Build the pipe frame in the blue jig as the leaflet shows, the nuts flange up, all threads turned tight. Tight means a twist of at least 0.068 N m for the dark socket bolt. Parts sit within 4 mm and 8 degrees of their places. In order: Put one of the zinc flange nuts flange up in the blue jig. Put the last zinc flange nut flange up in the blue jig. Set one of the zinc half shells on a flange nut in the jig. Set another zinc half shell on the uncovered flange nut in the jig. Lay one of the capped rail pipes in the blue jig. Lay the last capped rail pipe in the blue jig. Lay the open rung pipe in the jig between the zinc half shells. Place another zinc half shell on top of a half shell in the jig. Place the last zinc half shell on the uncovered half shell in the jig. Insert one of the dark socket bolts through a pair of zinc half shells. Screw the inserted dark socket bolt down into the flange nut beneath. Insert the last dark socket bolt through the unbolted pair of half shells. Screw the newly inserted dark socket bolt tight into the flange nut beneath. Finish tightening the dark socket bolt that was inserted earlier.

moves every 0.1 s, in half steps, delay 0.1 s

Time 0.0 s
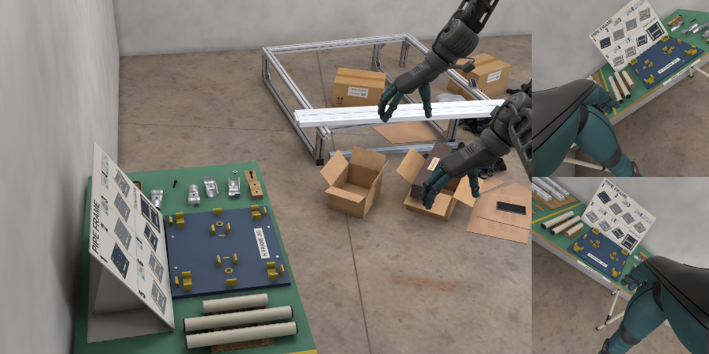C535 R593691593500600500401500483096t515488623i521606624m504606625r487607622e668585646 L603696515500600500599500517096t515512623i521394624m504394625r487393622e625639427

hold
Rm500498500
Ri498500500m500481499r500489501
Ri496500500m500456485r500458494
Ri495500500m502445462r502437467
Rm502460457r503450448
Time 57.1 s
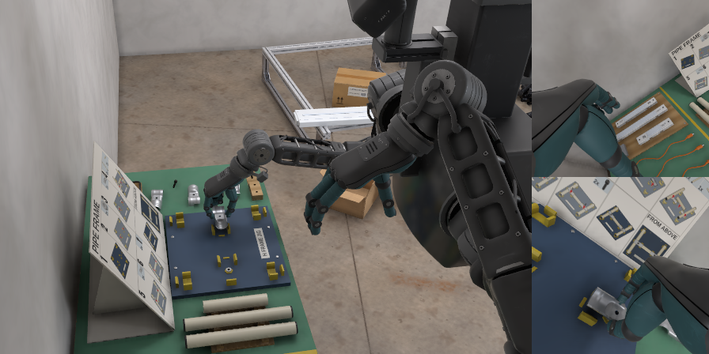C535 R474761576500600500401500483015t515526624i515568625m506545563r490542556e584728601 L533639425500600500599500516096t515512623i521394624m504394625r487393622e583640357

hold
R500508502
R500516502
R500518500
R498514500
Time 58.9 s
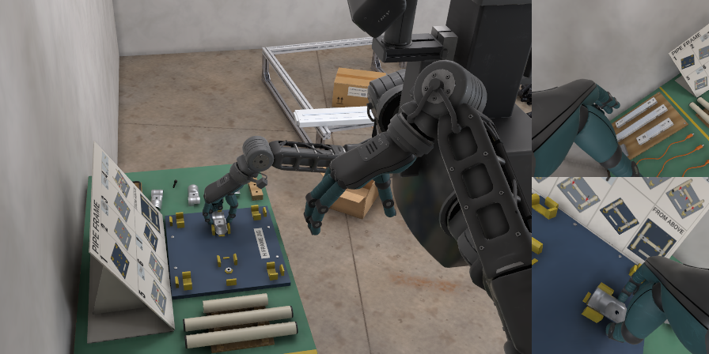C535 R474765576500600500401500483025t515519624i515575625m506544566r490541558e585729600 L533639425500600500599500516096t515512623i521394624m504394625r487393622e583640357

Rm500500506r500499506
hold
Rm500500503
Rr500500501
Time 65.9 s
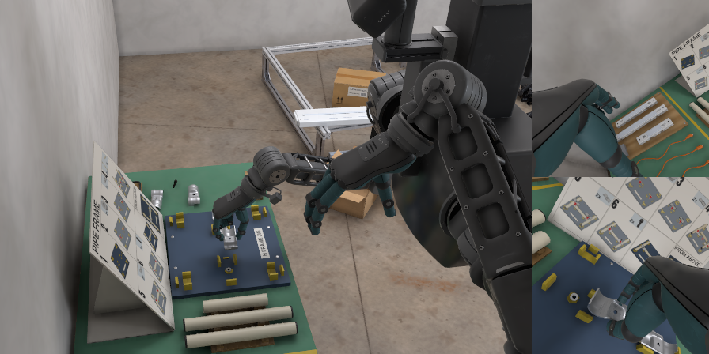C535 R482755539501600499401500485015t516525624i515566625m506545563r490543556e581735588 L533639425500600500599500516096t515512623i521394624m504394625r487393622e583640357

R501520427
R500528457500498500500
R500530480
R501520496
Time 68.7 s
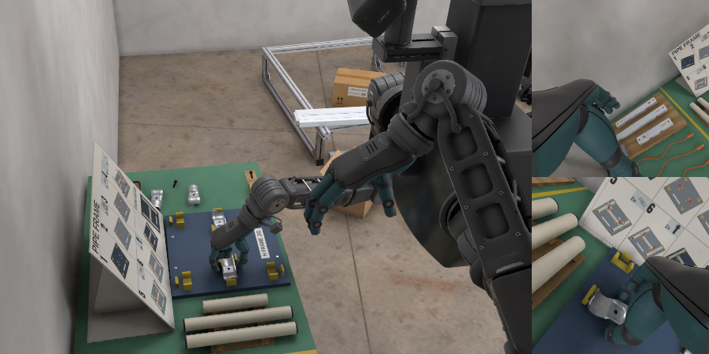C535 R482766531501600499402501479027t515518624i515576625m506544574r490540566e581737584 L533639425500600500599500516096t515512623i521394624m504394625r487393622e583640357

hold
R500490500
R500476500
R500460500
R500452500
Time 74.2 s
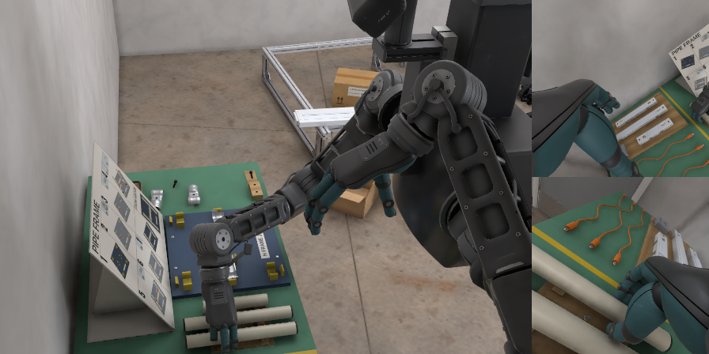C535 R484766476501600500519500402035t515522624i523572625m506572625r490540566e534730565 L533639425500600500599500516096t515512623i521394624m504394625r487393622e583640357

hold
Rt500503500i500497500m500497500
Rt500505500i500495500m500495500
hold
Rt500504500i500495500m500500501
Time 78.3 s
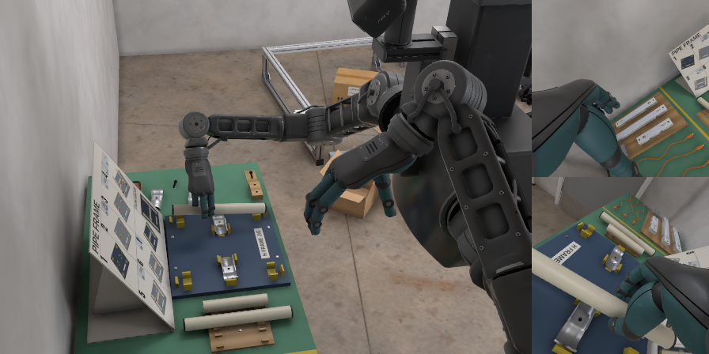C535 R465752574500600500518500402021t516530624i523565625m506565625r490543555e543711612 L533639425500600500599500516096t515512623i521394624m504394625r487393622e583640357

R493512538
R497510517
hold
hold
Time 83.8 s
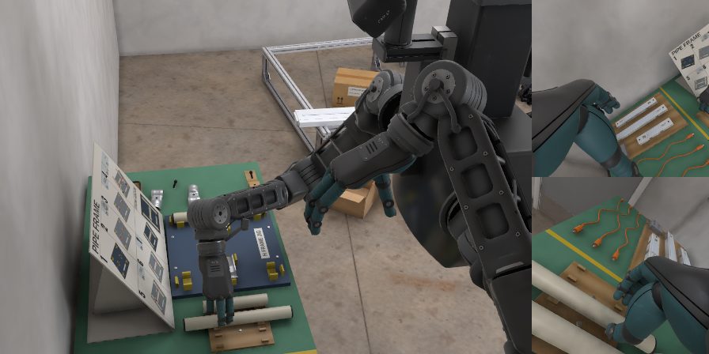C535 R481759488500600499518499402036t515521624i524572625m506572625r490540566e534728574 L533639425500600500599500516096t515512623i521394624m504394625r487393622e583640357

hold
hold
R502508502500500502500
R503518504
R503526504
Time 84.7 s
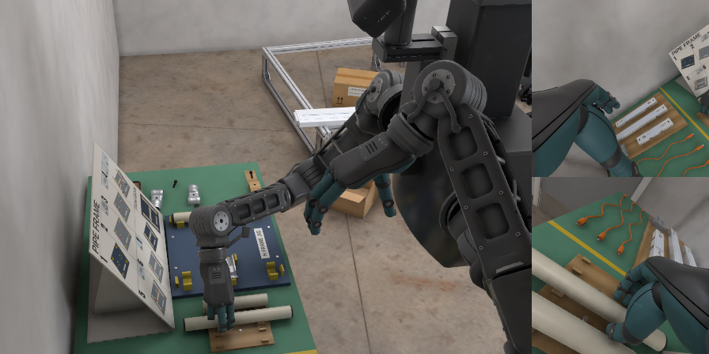C535 R481765488499600499518499402036t515521624i524572625m506572625r490540566e537730573 L533639425500600500599500516096t515512623i521394624m504394625r487393622e583640357

hold
Rt500500501
hold
hold
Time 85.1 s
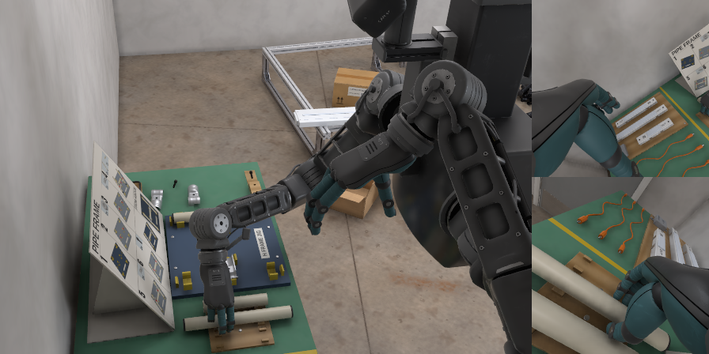C535 R481766488499600499518499402035t515522624i524572625m506572625r490540566e537730573 L533639425500600500599500516096t515512623i521394624m504394625r487393622e583640357

Rt500502500i500497500m500498500
Rt500505500i500495500m500496500
Rt500506500i500495500m500496500
Rt500505500i500494500m500496500
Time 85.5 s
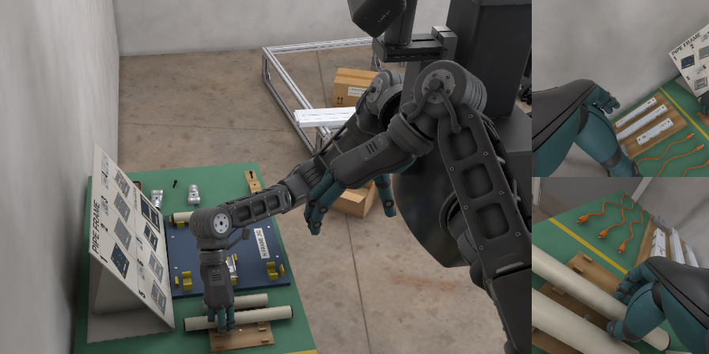C535 R481766488499600499518499402027t515526625i524568626m506569625r490540566e537730573 L533639425500600500599500516096t515512623i521394624m504394625r487393622e583640357

Rt500502500i500494500m500495500
Rt500500499i500499500m500495500
Rm500495500
Rm500494499
Rt501509498i499493498m500496498
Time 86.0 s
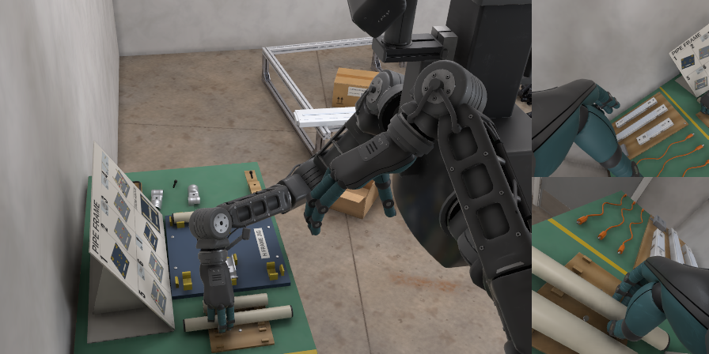C535 R481766488499600499518499402026t515525624i524567626m507566626r490540566e537730573 L533639425500600500599500516096t515512623i521394624m504394625r487393622e583640357

Rt502521495i498488497m499490496r500500497
Rt503531489i498483495m499485493
Rt503531489m499484493r500500497
Ri498482494m499483493r500500497
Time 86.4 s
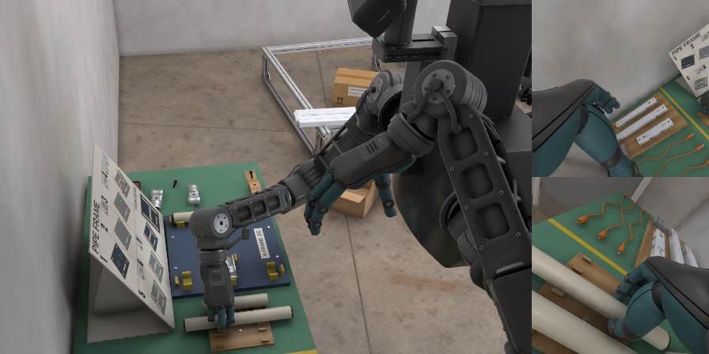C535 R481766488499600499518499402022t515529624i524565626m507566626r490540563e537730573 L533639425500600500599500516096t515512623i521394624m504394625r487393622e583640357

Rt503529489
Rr500500497
Rr500501497
hold
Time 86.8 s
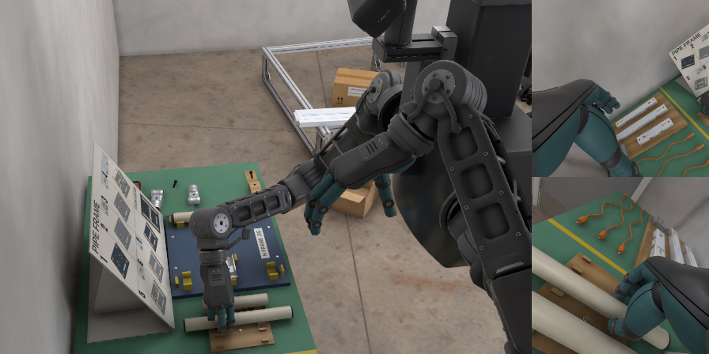C535 R481766488499600499518499402022t515529624i525565626m507566626r490540560e537730573 L533639425500600500599500516096t515512623i521394624m504394625r487393622e583640357

Rr500501497
hold
hold
R500488502r500501499
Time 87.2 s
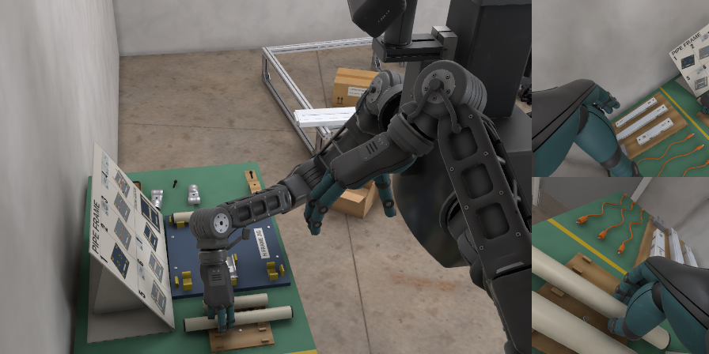C535 R481766488499600499518499402022t515529624i525565626m507566626r490542557e537730573 L533639425500600500599500516096t515512623i521394624m504394625r487393622e583640357

R501470504
R496444513
R494432525
R489440551
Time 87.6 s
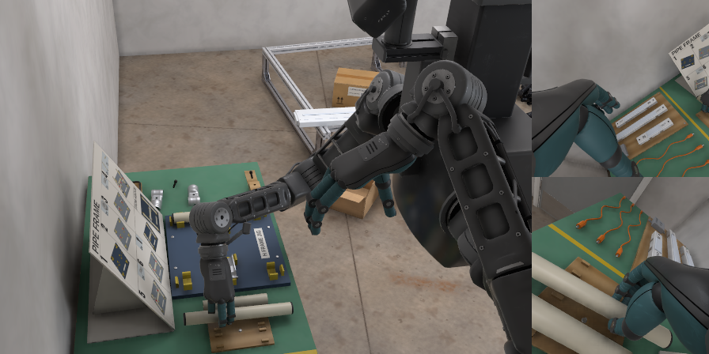C535 R481757490499600499518499402022t515528624i525565626m507565625r490542556e535728575 L533639425500600500599500516096t515512623i521394624m504394625r487393622e583640357

R485462578
R481484599
R480496605502500500500
R481502599e520488553
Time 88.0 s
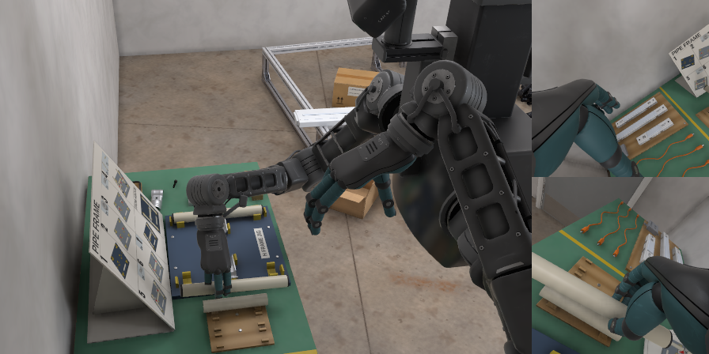C535 R478752506499600499518499402022t515528624i525565626m507565625r490542556e537725587 L533639425500600500599500516096t515512623i521394624m504394625r487393622e583640357

R485504586
R489508561
R493512538
R497508515
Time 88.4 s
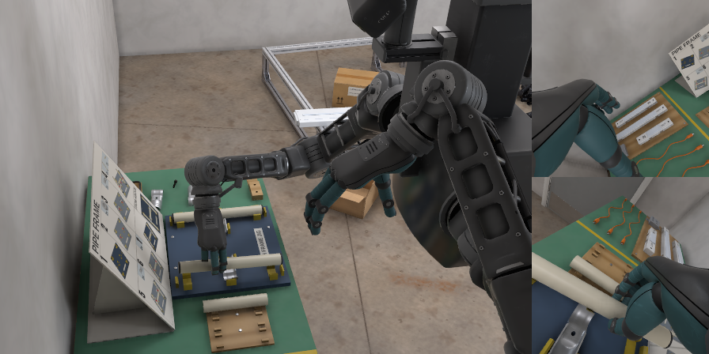C535 R475753521499600499518500402022t515528624i525565626m507565625r490542556e540724594 L533639425500600500599500516096t515512623i521394624m504394625r487393622e583640357

hold
R500500500
hold
hold
R498502498501502494500
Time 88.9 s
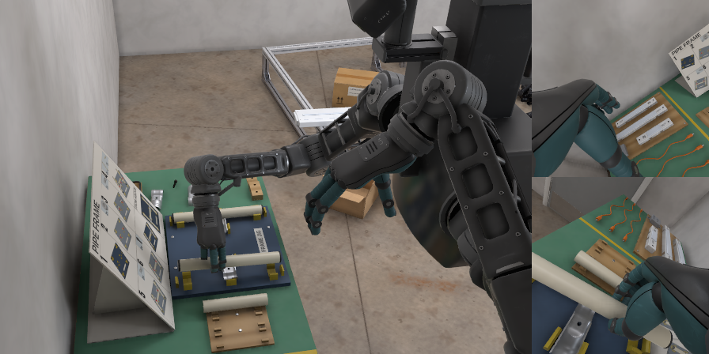C535 R475754523499600500518500402022t515528624i525565626m507565625r490542556e540723594 L533639425500600500599500516096t515512623i521394624m504394625r487393622e583640357

R498506498502502489500
R495512497503502485500
R496518499504502487500
R496524499503500491500
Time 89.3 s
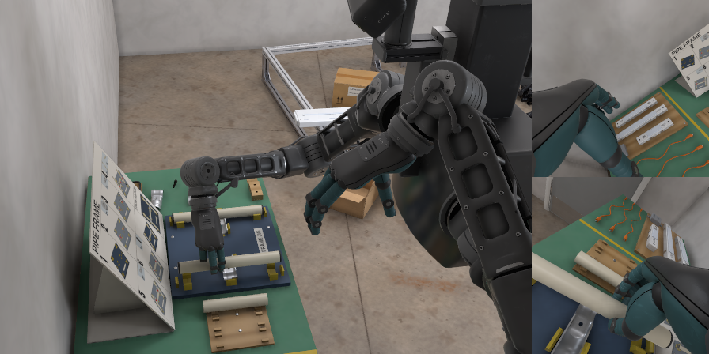C535 R475756522507600501516500401022t515528624i525565626m507565625r490542556e537723592 L533639425500600500599500516096t515512623i521394624m504394625r487393622e583640357

R500528500
R500526500
R500522500
R500516500
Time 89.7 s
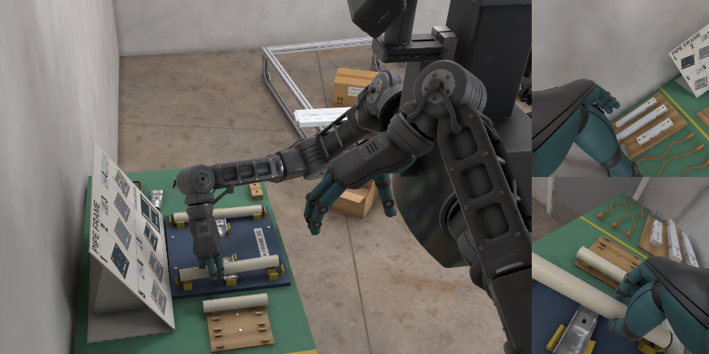C535 R475761522509600502517500401022t515528624i525565626m507565625r490542556e538724591 L533639425500600500599500516096t515512623i521394624m504394625r487393622e583640357

R500514500
hold
hold
hold
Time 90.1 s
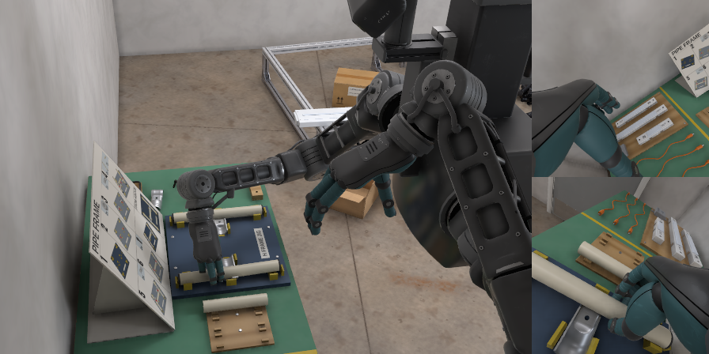C535 R475763522508600502517500401023t515527624i524565626m507566626r490542556e538724591 L533639425500600500599500516096t515512623i521394624m504394625r487393622e583640357

Rt502516495i498491497m500492497
Rt501500500i500499500m500499500
Rt500498500i500502500m500502500
Rt500496500i500504500m500504500
Rt500494500i500507500m500507500r500499502
Rt500495500i499506499m499506499r500499505
R500502500t500498500i499503500m499502500r500498506
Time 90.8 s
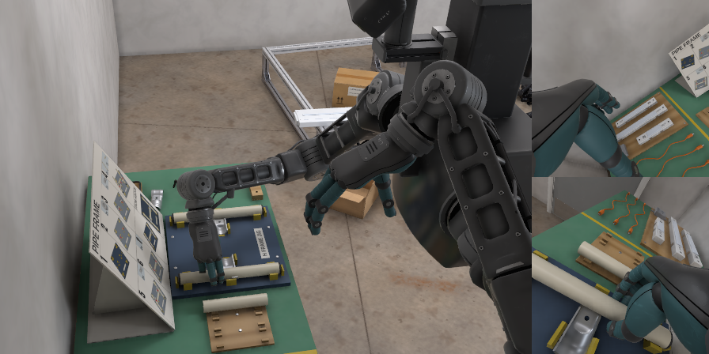C535 R475763522508600502517500401034t515522624i525571626m507572626r490542557e538724591 L533639425500600500599500516096t515512623i521394624m504394625r487393622e583640357

Ri499500500r500498506
Ri500499500m500499500r500499505
hold
hold
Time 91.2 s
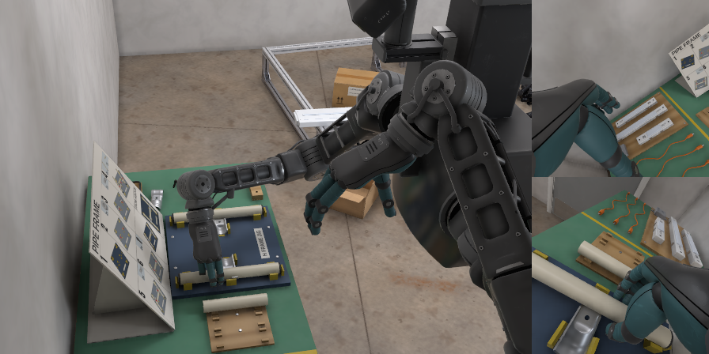C535 R475763522509600502517500401036t515521624i524572626m506572625r490540565e538724591 L533639425500600500599500516096t515512623i521394624m504394625r487393622e583640357

R501482496r500500501
R508468488
R524464461499500504500
R543474431497500509500
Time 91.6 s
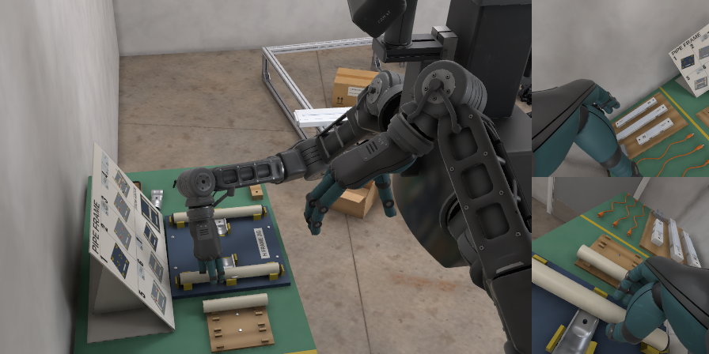C535 R476759521508600502517500401036t515521624i524572625m506572625r490540566e538724590 L533639425500600500599500516096t515512623i521394624m504394625r487393622e583640357

R556486413496498511500
R556498415496498511500
R539506436497498509500
R526512461
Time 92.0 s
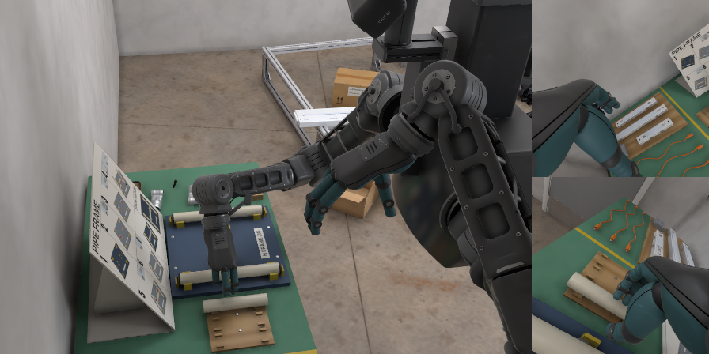C535 R486757503500600500518500402036t515521624i524572625m506572625r490540566e541728586 L533639425500600500599500516096t515512623i521394624m504394625r487393622e583640357

R509510482
hold
R500500500
hold
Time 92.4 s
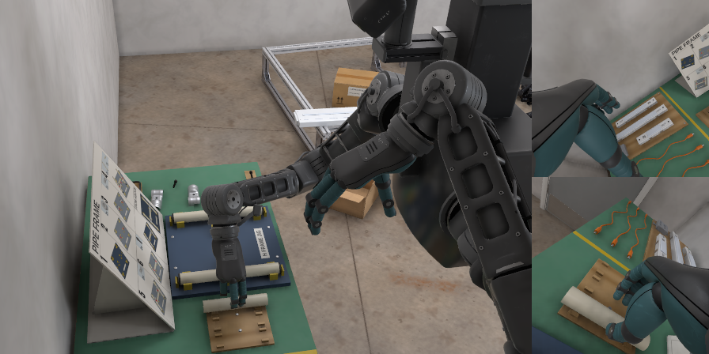C535 R488759501500600500518500402036t515521624i524572625m506572625r490540566e542729585 L533639425500600500599500516096t515512623i521394624m504394625r487393622e583640357

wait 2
R500510502
R501520504
R501528504
R500526502
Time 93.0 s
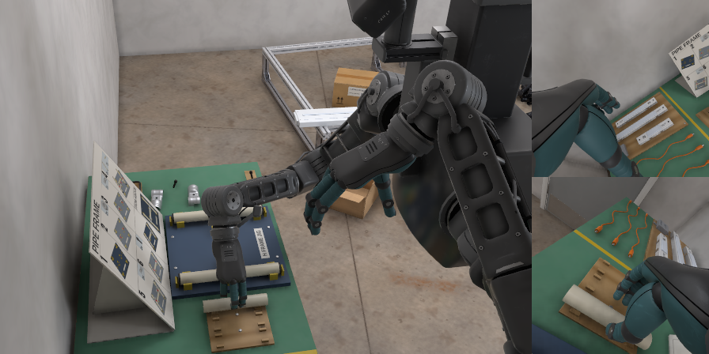C535 R488762501500600500518500402036t515521624i524572625m506572625r490540566e543729586 L533639425500600500599500516096t515512623i521394624m504394625r487393622e583640357

R500524500e509506492
R500520500
R500512500
hold
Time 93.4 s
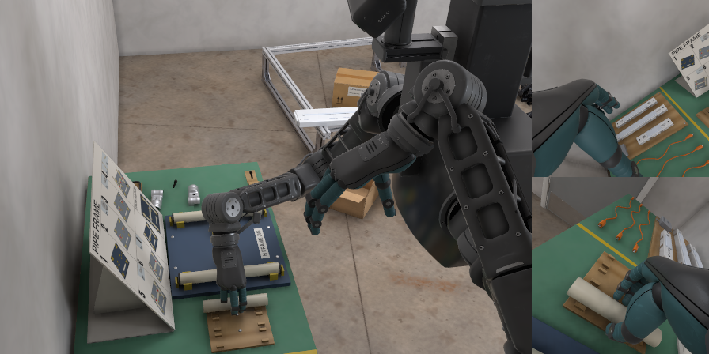C535 R488766501500600500518500402036t515521624i524572625m506572625r490540566e544730585 L533639425500600500599500516096t515512623i521394624m504394625r487393622e583640357

hold
hold
hold
Rt500505500i500495500m500495500
hold
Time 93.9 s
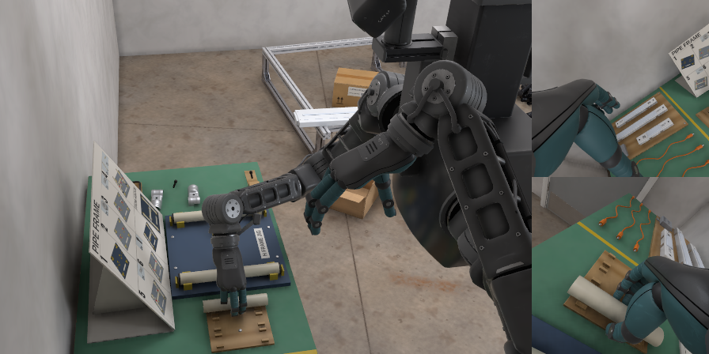C535 R488766502500600500518500402035t515522624i524572625m506572625r490540566e544730585 L533639425500600500599500516096t515512623i521394624m504394625r487393622e583640357

Rt500505500i500495500m500495500
Rt500504500i500494500m500495500
Rt500501500m500495500
Rt500504499i499498499m500499499
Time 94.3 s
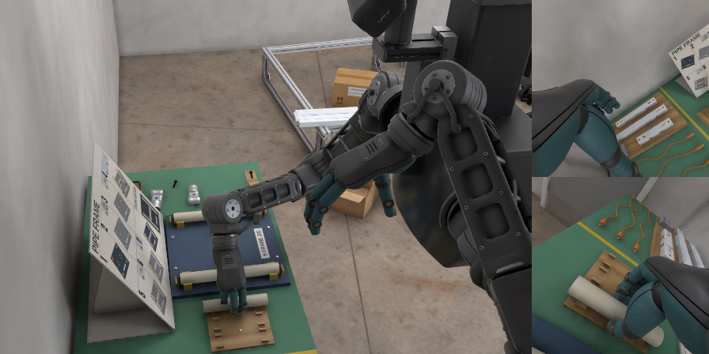C535 R488766502500600500518500402025t515526625i524566626m506566626r490540566e544730585 L533639425500600500599500516096t515512623i521394624m504394625r487393622e583640357

R500500500t501513497i499495498m500496498r500501498
Rt502521493i499492497m500493496r500500497
Rt502522493i499490497m500491496r500500497
Ri498489497m500490496r500500497
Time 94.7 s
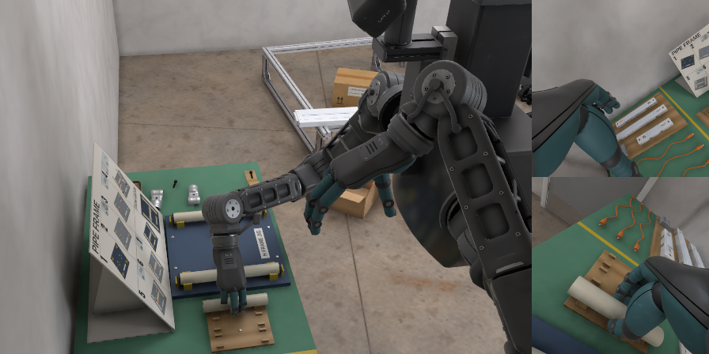C535 R488766502500600500518500402023t516528624i524566625m506566625r490540564e544730585 L533639425500600500599500516096t515512623i521394624m504394625r487393622e583640357

Rr500500497
Rr500500497
Rr500501497
hold
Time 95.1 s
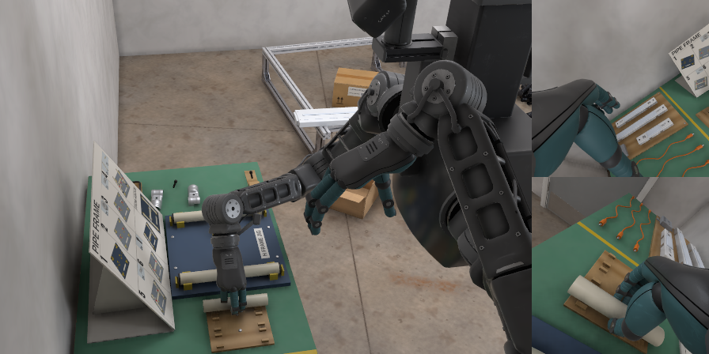C535 R488766501500600500518500402022t515528624i523566625m507566625r490541559e544730585 L533639425500600500599500516096t515512623i521394624m504394625r487393622e583640357

Rr500501497
hold
hold
R500482500i499489497r500501499
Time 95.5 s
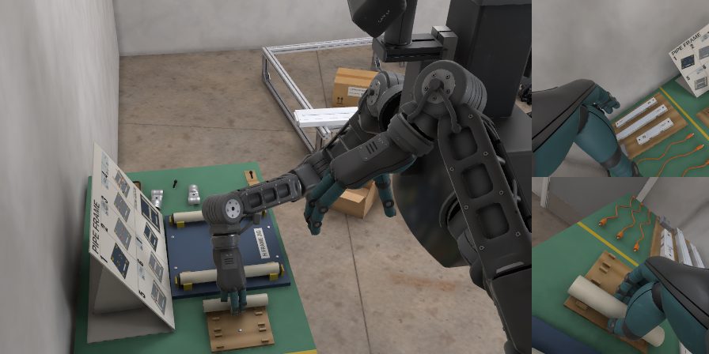C535 R488766501500600500518500402022t515528624i523566625m507566625r490542557e544730585 L533639425500600500599500516096t515512623i521394624m504394625r487393622e583640357

R499464504
R495446519500502500500
R492444534500508500500
R492456536500524500500
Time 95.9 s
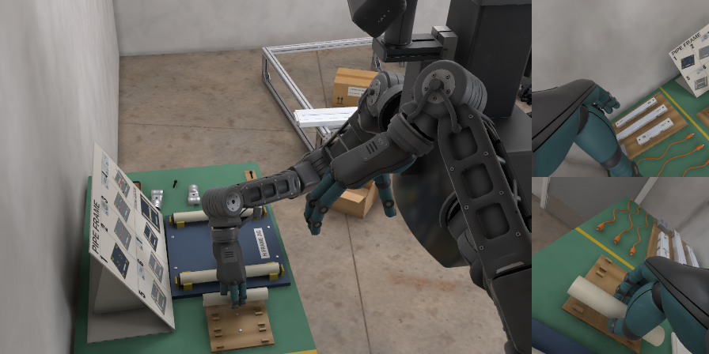C535 R487758504500600500517500401022t515528624i524565625m507566625r490542556e543728588 L533639425500600500599500516096t515512623i521394624m504394625r487393622e583640357

R496478533500540498500
R496494535500548498500
R492498544500550500500e552506527
R489498553500552500500
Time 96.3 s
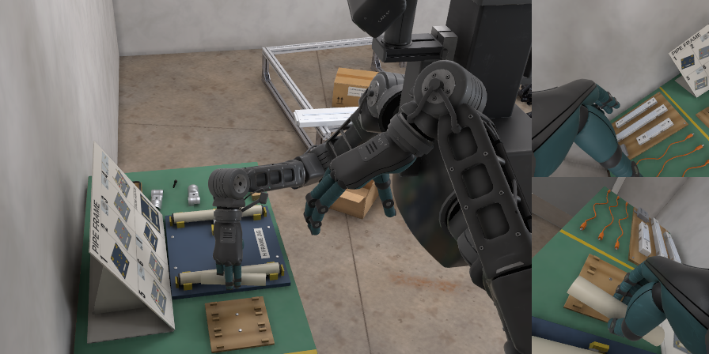C535 R486754511501600500490500401022t515528624i524565625m507566625r490542556e551729593 L533639425500600500599500516096t515512623i521394624m504394625r487393622e583640357

R490500557500552500500
R490500557500550500500
R490500557500550502500
R488500557500550502500
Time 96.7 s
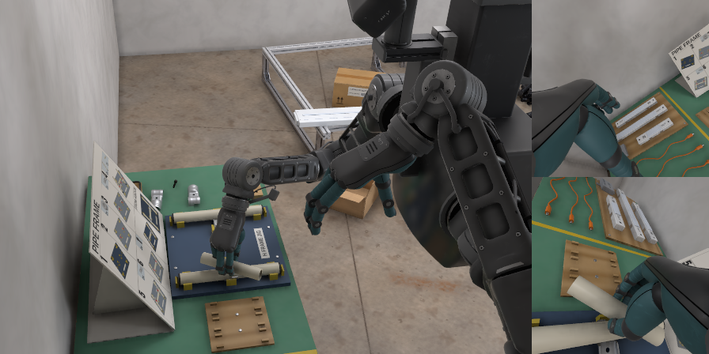C535 R483754524500600499451500413022t515528624i524565625m507566625r490542556e562729599 L533639425500600500599500516096t515512623i521394624m504394625r487393622e583640357

R490500557500552500500e551506503
R488500557500552500500e550508495
R490500557500550500500e547508492
R490500557502550500500
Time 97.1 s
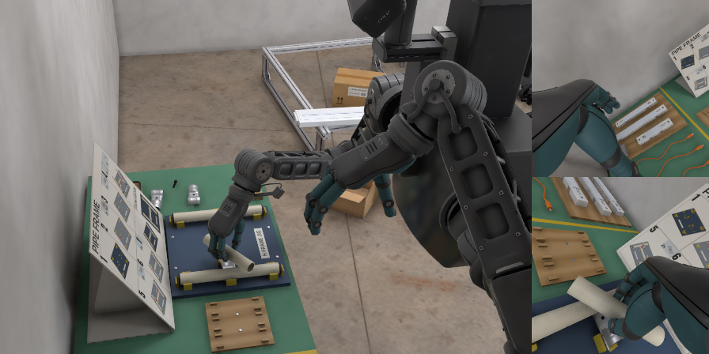C535 R481754536500600499423499436022t515528624i524565625m507566625r490542556e572730599 L533639425500600500599500516096t515512623i521394624m504394625r487393622e583640357

R490500557502550500500
R490500548500550500500
R491500540500550500500
R494502534500544500500
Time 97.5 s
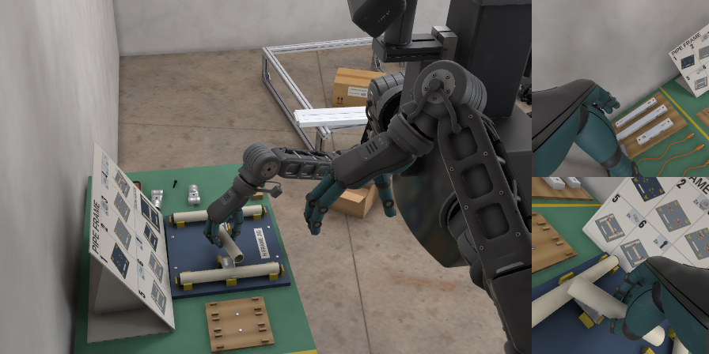C535 R480754546501600499406500466022t515528624i524565625m507566625r490542556e579732595 L533639425500600500599500516096t515512623i521394624m504394625r487393622e583640357

R493504530500534502500
R495512529502518502500
R494516525502506500500
R497512517
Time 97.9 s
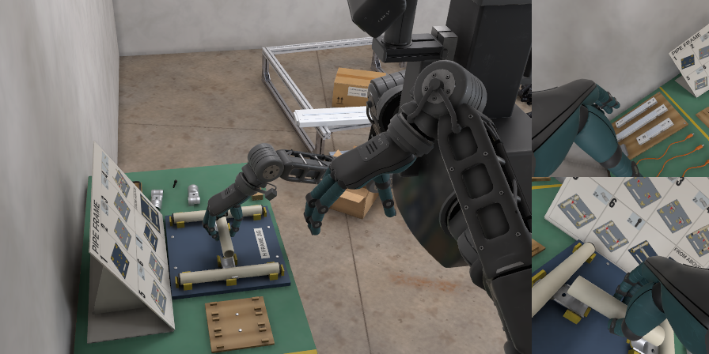C535 R479757552500600500402500482022t515528624i524565625m507566625r490542556e582733592 L533639425500600500599500516096t515512623i521394624m504394625r487393622e583640357

R497504507500500500500
hold
hold
R500508500500502500500
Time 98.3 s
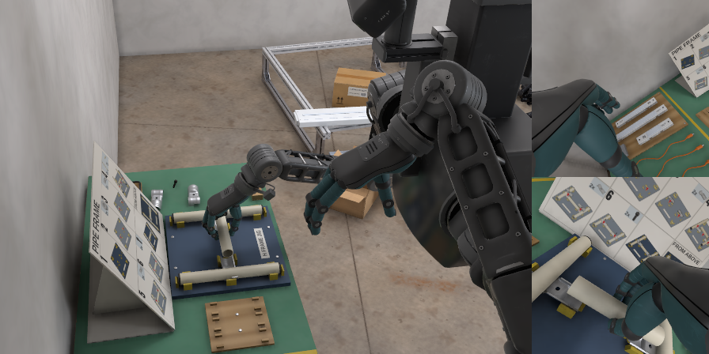C535 R478757553500600500402500482022t515528624i524565625m507566625r490542556e582733593 L533639425500600500599500516096t515512623i521394624m504394625r487393622e583640357

R500518500498502498500
R502524500498502498500
R502524500
R500520500
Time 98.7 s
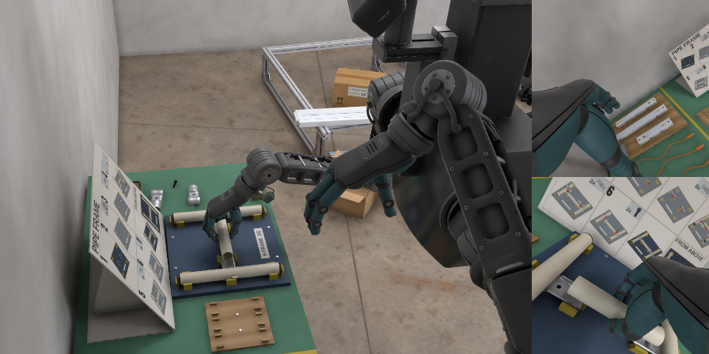C535 R478761553501600499401501483022t515528624i524565625m507566625r490542556e583733592 L533639425500600500599500516096t515512623i521394624m504394625r487393622e583640357

R500516498
R500512498
R500510500
hold
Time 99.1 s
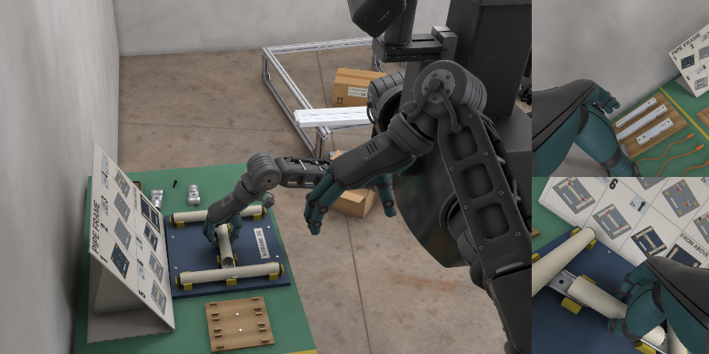C535 R478764553501600499401501483022t515528624i524565625m507566625r490542556e584733591 L533639425500600500599500516096t515512623i521394624m504394625r487393622e583640357

hold
hold
R500500500t501510498i500494499m499495499
Rt501500500i500499500m500499500
